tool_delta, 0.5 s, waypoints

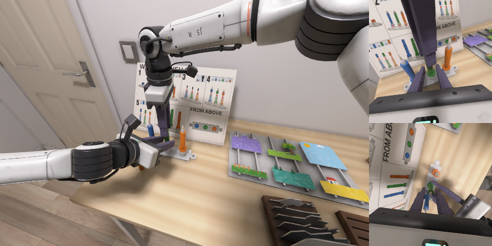R -65 304 356, 0 100 0, -12 0 -99, 33. L -67 359 349, 42 54 72, 86 0 -50, 36. Base. Head -12 38. Camera 1271, 0 62 79, 100 0 0

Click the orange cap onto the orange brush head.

R500501476 L501497466500500500497 B500500500
